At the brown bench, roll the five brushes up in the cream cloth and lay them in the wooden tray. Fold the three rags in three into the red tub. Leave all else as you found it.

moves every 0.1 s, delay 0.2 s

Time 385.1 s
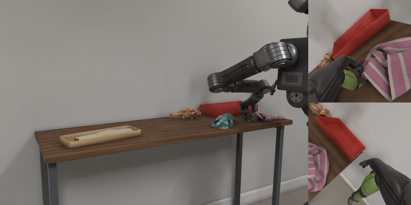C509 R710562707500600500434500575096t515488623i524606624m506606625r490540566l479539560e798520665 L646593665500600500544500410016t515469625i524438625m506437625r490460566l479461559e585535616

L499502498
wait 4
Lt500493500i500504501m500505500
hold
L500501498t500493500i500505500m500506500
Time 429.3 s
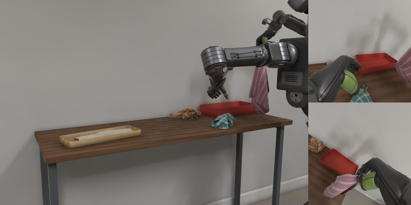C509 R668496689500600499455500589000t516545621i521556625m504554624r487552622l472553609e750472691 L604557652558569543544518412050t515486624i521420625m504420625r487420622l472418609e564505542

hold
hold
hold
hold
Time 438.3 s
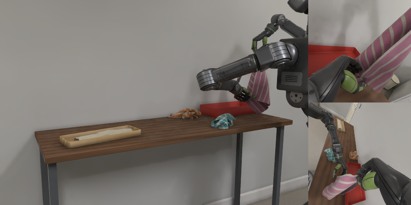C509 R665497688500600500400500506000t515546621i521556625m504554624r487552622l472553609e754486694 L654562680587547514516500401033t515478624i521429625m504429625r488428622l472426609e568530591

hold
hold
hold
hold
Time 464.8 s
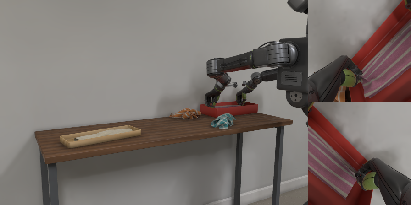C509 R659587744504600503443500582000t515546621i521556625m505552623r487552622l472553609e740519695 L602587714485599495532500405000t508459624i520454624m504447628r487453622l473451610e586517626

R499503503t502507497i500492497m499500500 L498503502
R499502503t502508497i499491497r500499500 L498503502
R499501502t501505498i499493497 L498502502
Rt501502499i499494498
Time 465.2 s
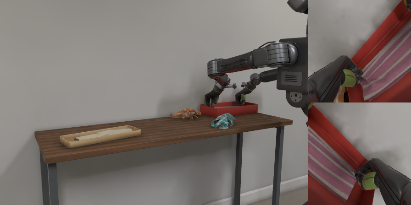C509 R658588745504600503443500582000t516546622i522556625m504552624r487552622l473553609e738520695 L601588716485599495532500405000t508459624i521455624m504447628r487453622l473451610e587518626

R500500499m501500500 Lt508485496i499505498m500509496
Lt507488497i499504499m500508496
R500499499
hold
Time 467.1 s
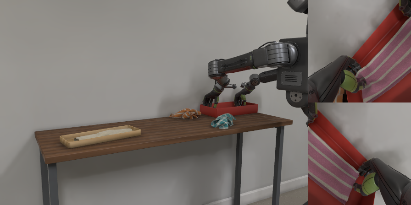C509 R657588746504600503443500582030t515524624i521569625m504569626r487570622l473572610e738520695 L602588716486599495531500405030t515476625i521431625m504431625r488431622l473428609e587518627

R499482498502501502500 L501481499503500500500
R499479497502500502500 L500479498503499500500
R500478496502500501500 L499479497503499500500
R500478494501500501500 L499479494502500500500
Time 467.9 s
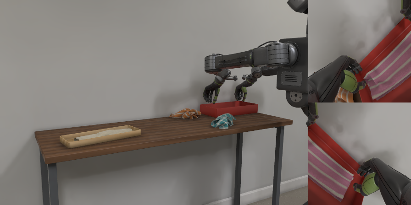C509 R657573743500600506444495583030t515524624i521570625m504569626r487570622l473572610e744514696 L601573714487599501532505405030t515476625i521430625m504431625r488431622l473428609e581511622

R502481487499500501500 L498482486501501497500e489490488
R502482488 L497482487501500498500e491491490
R502483489499500501500 L497483488501500498500
R502488491499500501500 L499487491500500498500
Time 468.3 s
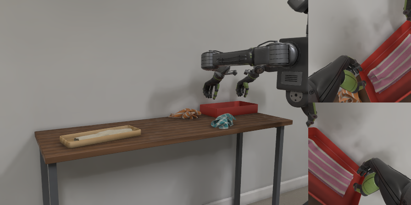C509 R657565737498600505444495583030t515524624i521570625m504569626r487570622l473572610e747511696 L600565709491600503532506405030t515476625i521430625m504431625r488431622l473428609e576507617

R501491493 L499491494
L500495496500500499500
R500497499
hold
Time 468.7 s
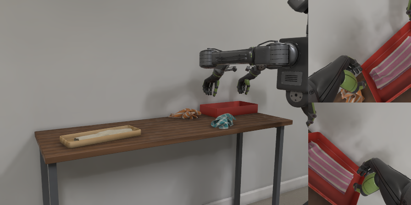C509 R658561735497600504444495583030t515524624i521570625m504569626r487570622l473572610e749509696 L600561706493600503532505405030t515476625i521430625m504431625r488431622l473428609e573505614

hold
R502499497499500501500t500494500i500506500m500506500r500506500l500506500 L501499497499501500500t500505500i500494500m500494500r500494500l500494500
R503499496499500502500t500493500i500507500m500508500r500508500l500508500 L502499495499503500500t500507500i500493500m500492500r500492500l500493500
R505499495499500502500 L503499493498505500500
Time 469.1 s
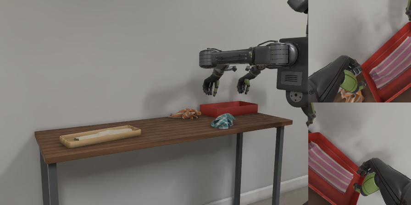C509 R658561735497600504444495583032t515523624i521571625m504570626r487571622l473573610e749509696 L600562706494600503531504405032t515477625i521429625m504430625r488430622l473427610e573505614

R505498495499500502500e508497499 L504499492497506500500m500497500
R506498493499500503500 L504499490497507500500
R508498492498501504500 L505500488496509500500
R509498491498501505500 L506500486495510500500
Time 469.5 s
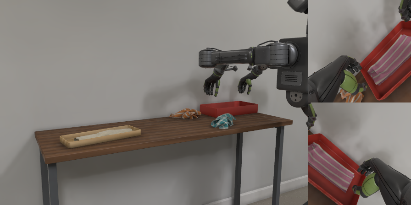C509 R660561733493600502444494583044t515518624i521576625m504577626r487578622l473579610e753509695 L601562702494600499523501403044t515483625i521424625m504423625r488423622l473421609e572505612

R510498491498500505500 L507500484495511499500
R511498490498500505500 L508500483495512499500e495495492
R511498488497501506500 L508500482494513500500
R511498488497501506500 L508500481493514500500
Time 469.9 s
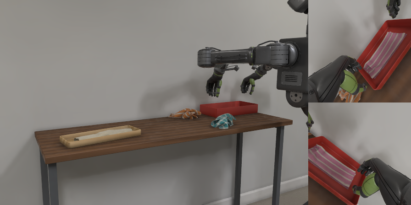C509 R664560729486599500445493583044t515517624i521576625m504577626r487578622l473579610e760510693 L604562696494600493507494400044t515483625i521424625m504423625r488423622l473421609e570503608

R511497489497500506500 L508501481493514499500
R512498489497500506500 L508501481494513499500
R512499488497501506500 L508501481494513499500
R512498488497501506500 L509501481493514499500
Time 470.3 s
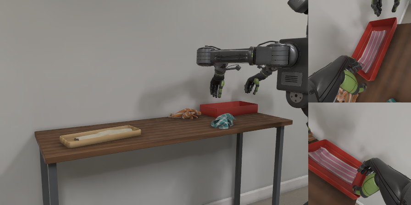C509 R668560724477597495447491584044t515517624i521576625m504577626r487578622l473579610e768511690 L607563688491599485486484402044t515483625i521424625m504423625r488423622l473421609e569502606

R511498488497500506500 L509501481493514500500
R511498489497500506500 L508501482494513500500
R511498489497500506500 L508501482494513500500e500498500
R510498488497500506500 L509502482494513501500e501495503
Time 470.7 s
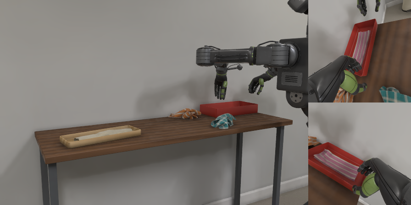C509 R673559719468594491448490585044t515517624i521576625m504577626r487578622l473579610e776512686 L611564680488597478467475409044t515483625i521424625m504423625r488423622l473421609e568502604

R508498488497500506500 L509503483494514502500e502497504
R508499488497500506500 L509505484495514503500
R507498489498499506500 L508505484495513504500
R506498488498499506500 L508506484495513505500
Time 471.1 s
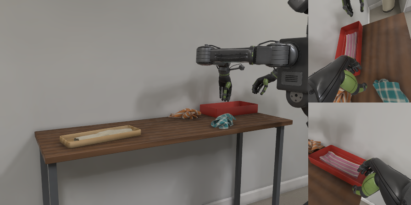C509 R676559714460591487449489586044t515517624i521576625m504577626r487578622l473579610e783512681 L614565672480594473450466420044t515483625i521424625m504423625r488423622l473421609e568501605

R505498488497499506500 L509507485496513505500
R505498488497499507500 L509507485496513505500
R505498488497499507500 L508507485496513505500
R505498488497499507500 L508507485496513505500
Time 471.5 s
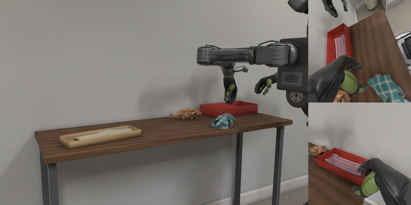C509 R678558709451586483449487585044t515517624i521576625m504577626r487578622l473579610e788512677 L617568666467590472439457434044t515483625i521424625m504423625r488423622l473421609e569501607

R505498488497499506500 L508507484496513505500
R505498488497498506500 L508507485496513505500
R505498488497498507500 L509507485496514505500
R505499488498499507500 L508507485496513506500
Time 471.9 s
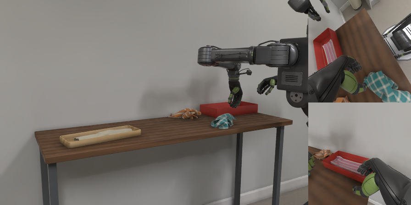C509 R680558705444580479449486585044t515517624i521576625m504577626r487578622l473579610e793511673 L620572660455586474431449450044t515483625i521424625m504423625r488423622l473421609e571502610

R505499488498499506500 L508507485496513506500
R504498488498499506500 L508507486496512505500e507498510
R504498489497499506500 L507506486496511504500
R503498490497499505500 L506505488497510504500
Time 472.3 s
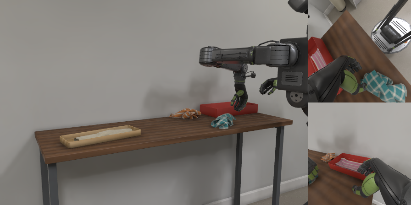C509 R682557700437573475449484584044t515517624i521576625m504577626r487578622l473579610e797510669 L624575654444580479427440467044t515483625i521424625m504423625r488423622l473421609e574502615

R503499491498499504500 L505505489497509504500
R502499492499499503500 L504504490498508503500
R502499493499499503500 L503503491498506502500
R501499495499500503500 L503502493499505502500
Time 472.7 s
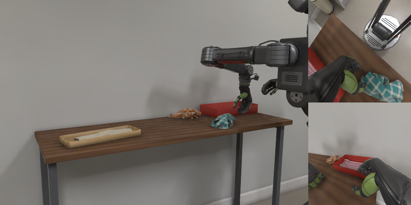C509 R684557696432568472448483584044t515517624i521576625m504577626r487578622l473579610e799510667 L626577650437576484427435480044t515483625i521424625m504423625r488423622l473421609e576502618

R500499496 L502501496499504501500
L501500497
L500500498500500500500
R500499498
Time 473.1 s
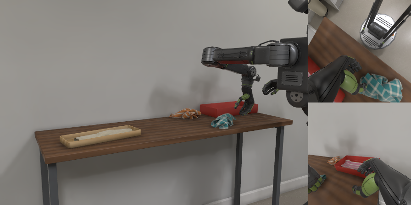C509 R684557695430566471449483584044t515517624i521576625m504577626r487578622l473579610e800510666 L627578648434574487427433486044t515483625i521424625m504423625r488423622l473421609e577503619

hold
hold
hold
L499499499
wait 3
L498501499
L497503499
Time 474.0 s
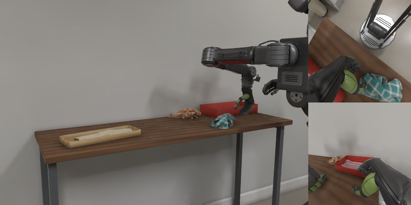C509 R684557695430566471449483584044t515517624i521576625m504577626r487578622l473579610e800509666 L626578648434574487427433485044t515483625i521424625m504423625r488423622l473421609e577503619

L495506498
L494507497
L493509497
L492510497
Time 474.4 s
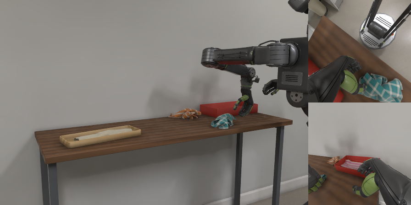C509 R684557695430566471449483584044t515517624i521576625m504577626r487578622l473579610e800509666 L625580647434574487427433485044t515483625i521424625m504423625r488423622l473421609e576504618

L492510497
L492509497
L492508497
L491507497
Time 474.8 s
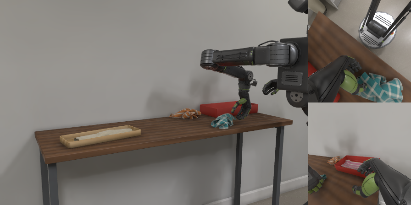C509 R684557695430566471449483584044t515517624i521576625m504577626r487578622l473579610e800509666 L621585647434574487427433485044t515483625i521424625m504423625r488423622l473421609e575506616

L490504497
L489502497
L489501497
L489500497
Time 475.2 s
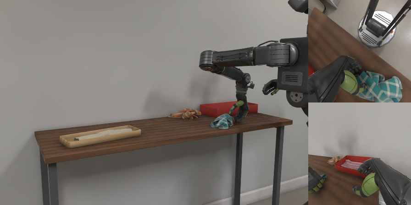C509 R684557695430566471449483584044t515517624i521576625m504577626r487578622l473579610e800509666 L617587646434574487427433485044t515483625i521424625m504423625r488423622l473421609e573507613

L491499497
L494499497
L497499498
hold
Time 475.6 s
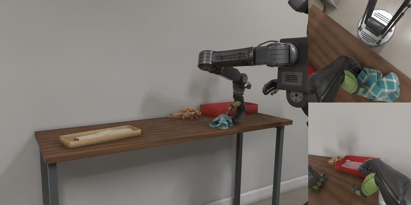C509 R684557695430566471449483584044t515517624i521576625m504577626r487578622l473579610e800509666 L614588645434574487427433485044t515483625i521424625m504423625r488423622l473421609e571507610

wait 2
Lt500487500i500511500m500512500r500513500l500510500
L500498499
L501497499i500511500m500511500r500508499l500510500
L501496499t501491498i500504499m500502499r500505499l500506500
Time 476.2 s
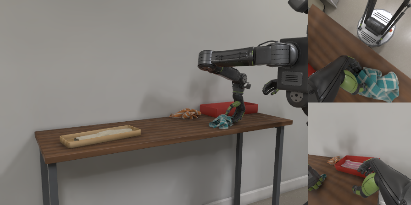C509 R684557695430566471449483584044t515517624i521576625m504577626r487578622l473579610e800509666 L613587645434574487427433485033t515477625i521429625m504429626r488429622l473426610e571507610

L501497499t501484495i500508498m500504498r500505500l500506500
L501497499t502478492i499511497m500506498l500505500
L501497499
Lt501491496r500503500l500502500
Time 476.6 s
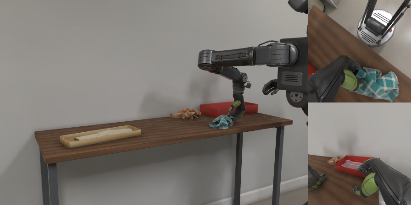C509 R684557695430566471449483584044t515517624i521576625m504577626r487578622l473579610e800509666 L614586645434574487427433485008t516462622i521439624m504436624r488437622l473435610e571506610

L500498499t501497500i500504499r500503500l500503500
Lt500501502i500502500m500500501
Lt500504502i500501500r500502500
Lt500505502r500502500l500502500
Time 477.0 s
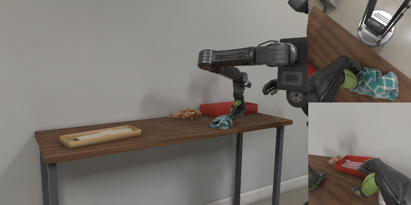C509 R684557695430566471449483584044t515517624i521576625m504577626r487578622l473579610e800509666 L614586645434574487427433485000t516455620i520441624m504441624r488441622l473439610e571506610

Lr500503500l499502500
Lt500504502i501499501
Lt499504501
hold
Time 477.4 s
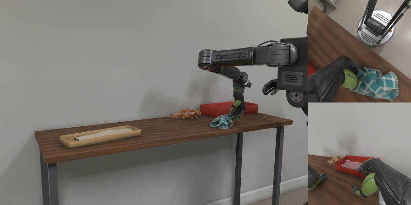C509 R684557695430566471449483584044t515517624i521576625m504577626r487578622l473579610e800509666 L614586645434574487427433485003t516460622i520442624m504440625r488444622l472442610e571506610

Ll500501500
Lt500501501
Lt500501501
Lt501495499i500502499m500501500
L500498499t501487496i499507498m500504499
L501498499t502480492i499510496m500506498r500501500
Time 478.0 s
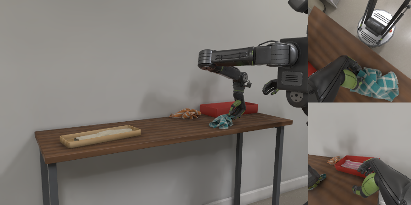C509 R684557695430566471449483584044t515517624i521576625m504577626r487578622l473579610e800509666 L614586645434574487427433485007t515463624i521441625m504441625r488445622l472443610e571506610

L501498499i499509497l500501500
L501498499t502485494
Lt502486494
Lt502486494i500510497m501503499r500501500l500501500
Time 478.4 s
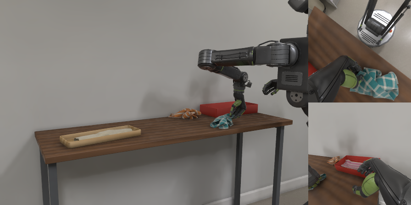C509 R684557695430566471449483584044t515517624i521576625m504577626r487578622l473579610e800509666 L615585645434574487427433485000t515456622i521443624m504444624r488445622l472443610e571506610

Lt502486494m501504499
hold
Lt502485494i499511496r500501499l500501500
Lr500502499
Lm500504498
Lt502485493m500505498l500501500
Li499512496
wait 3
L499497499t502484493m500505498
L499495499500499499500e499495499
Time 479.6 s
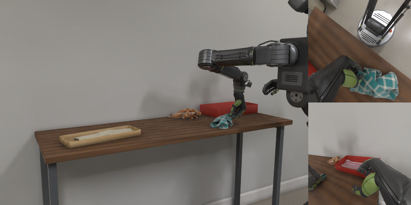C509 R684557695430566471449483584044t515517624i521576625m504577626r487578622l473579610e800509666 L615585645434574487427433485000t515456622i521443625m504444624r488448621l472446610e571506610

L499493499501499498500l500501500e497494496
L498491500501499497500e496494494
L498489500501498496500i499512495
L498487500501498496500r500501500
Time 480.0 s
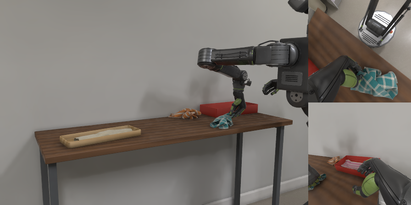C509 R684557695431566471449483584044t515517624i521576625m504577626r487578622l473579610e800510666 L614583645437576486426435484000t515456622i521443625m504444624r488448621l472446610e570504609

L498486500501498496500
L498484501501498495500
L498482501502497494500
L498481501502496494500
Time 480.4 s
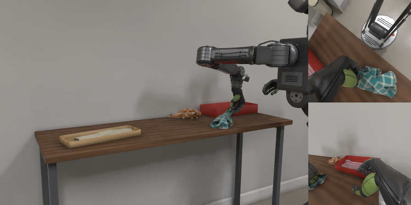C509 R684557695431566471449483584044t515517624i521576625m504577626r487578622l473579610e800510666 L614577646442580486422441480000t515456622i521443625m504444624r488449621l472447610e568501605

L498479501502496494500
L498478502502496494500
L499478503502496494500
L499477503502495495500
